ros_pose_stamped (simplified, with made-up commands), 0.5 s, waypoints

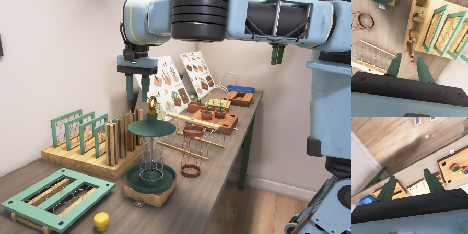R 330 -290 1121, 0 -1 -100, -1 100 -1, 66. L 490 419 1036, 0 0 -100, 94 35 0, 37. Base. Camera -74 914 1225, 60 -73 -32, -76 -65 4
right_pose: {position: {x: 0.3299, y: -0.2902, z: 1.1215}, orientation: {x: -0.006, y: 1.000, z: -0.003, w: 0.002}}
right_gripper: {position: 0.0662}
left_pose: {position: {x: 0.4900, y: 0.4191, z: 1.0360}, orientation: {x: 0.572, y: 0.820, z: 0.000, w: 0.001}}
left_gripper: {position: 0.0373}
base: {forward: 0.0000, left: 0.0000, turn_left: 0.000}

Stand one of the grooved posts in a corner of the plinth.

right_pose: {position: {x: 0.3299, y: -0.2901, z: 1.1215}, orientation: {x: -0.006, y: 1.000, z: -0.003, w: 0.002}}
left_pose: {position: {x: 0.4957, y: 0.4110, z: 1.0360}, orientation: {x: 0.572, y: 0.821, z: 0.000, w: 0.001}}
